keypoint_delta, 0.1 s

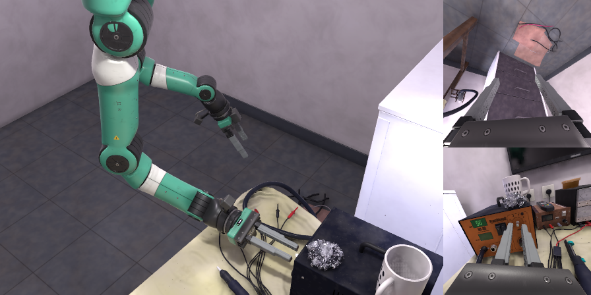R 142 851 683, 82 0 -58, -55 30 -78, 18. L 65 987 1222, 48 88 -1, 2 0 100, 80. Base. Camera 1668, 0 63 78, 100 1 0

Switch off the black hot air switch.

R503510515491509487510493514 L500500500 B500500500
